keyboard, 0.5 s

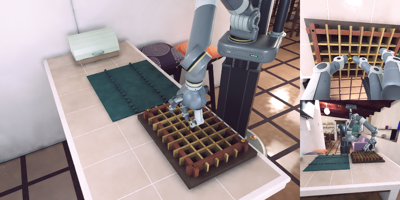R 122 642 748, -3 100 8, -44 -9 89, 11, tips 0 -18 176, 30 95 176, 0 16 178, -30 95 176. Base. Camera 794, -4 58 81, 100 6 0

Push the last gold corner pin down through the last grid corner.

> a2 s109 x11
